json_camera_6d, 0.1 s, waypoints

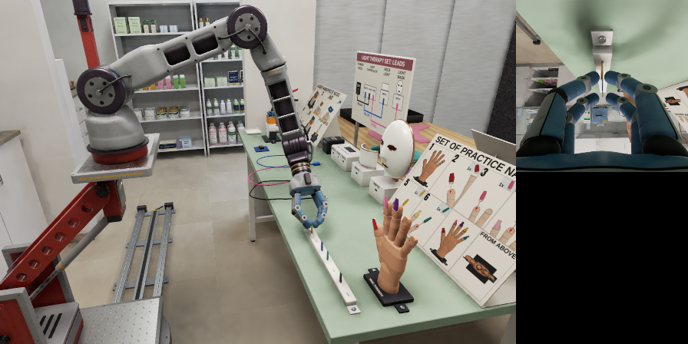R 158 145 955, 15 91 -39, 98 -10 15, 6, tips 18 -10 147, 18 11 146, -18 13 146, -18 -12 146. Base. Camera 577, -3 -92 -40
{"arm": {"position": [0.158, 0.145, 0.955], "rotation": [-0.102, 0.403, 0.910, 0.983, -0.099, 0.154], "gripper": 0.006, "thumb": [0.018, -0.010, 0.147], "index": [0.018, 0.011, 0.146], "middle": [-0.018, 0.013, 0.146], "ring": [-0.018, -0.012, 0.146]}, "base": [0.000, 0.000, 0.000]}

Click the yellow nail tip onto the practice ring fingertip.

{"arm": {"position": [0.158, 0.146, 0.955], "rotation": [-0.102, 0.403, 0.910, 0.983, -0.099, 0.154], "gripper": 0.000, "thumb": [0.018, -0.005, 0.147], "index": [0.018, 0.006, 0.146], "middle": [-0.018, 0.009, 0.146], "ring": [-0.018, -0.008, 0.146]}, "base": [0.000, 0.000, -0.001]}
